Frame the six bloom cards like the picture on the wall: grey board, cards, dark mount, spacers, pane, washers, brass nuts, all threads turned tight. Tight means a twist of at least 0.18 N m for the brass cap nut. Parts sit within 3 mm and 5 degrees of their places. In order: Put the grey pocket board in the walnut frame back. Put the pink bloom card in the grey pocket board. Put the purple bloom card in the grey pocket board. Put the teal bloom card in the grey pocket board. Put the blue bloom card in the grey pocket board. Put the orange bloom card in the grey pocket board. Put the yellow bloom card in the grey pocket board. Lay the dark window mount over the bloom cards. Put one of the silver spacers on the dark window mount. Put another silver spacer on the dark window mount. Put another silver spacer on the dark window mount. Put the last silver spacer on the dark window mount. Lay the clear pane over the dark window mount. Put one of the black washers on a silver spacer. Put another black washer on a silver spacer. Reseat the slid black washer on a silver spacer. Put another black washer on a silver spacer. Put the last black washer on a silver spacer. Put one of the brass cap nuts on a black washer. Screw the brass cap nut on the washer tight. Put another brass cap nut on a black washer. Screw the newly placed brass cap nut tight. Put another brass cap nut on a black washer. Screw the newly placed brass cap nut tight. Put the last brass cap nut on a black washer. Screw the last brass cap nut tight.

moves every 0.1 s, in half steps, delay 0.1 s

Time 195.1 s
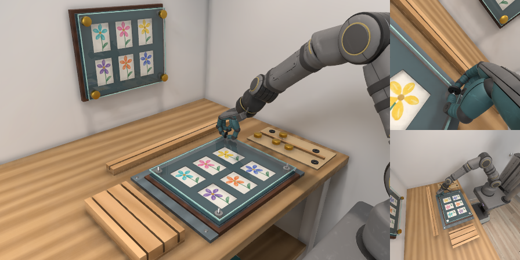C527 R528618470499600500432500573000t514529591i515547592m505536562e580527397

Rt500499499i500501499
Rm500500499
Rt500499500i500501500
Rt500498500i500502500
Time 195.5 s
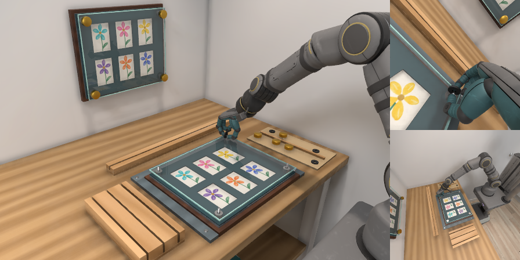C527 R528618470499600500432500573001t514528590i515548592m505536562e580527397

Rt500497500i499503500
R500498500t500494501i499507500
R500480500t500491500i499510500m500500501
R500462500t500494500
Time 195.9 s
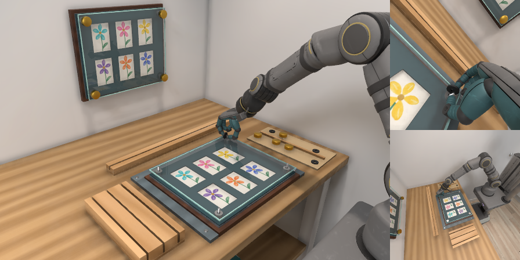C527 R528618470499600500432500573008t514524591i515553592m505536561e580526397

R500462500
R500474500
hold
hold
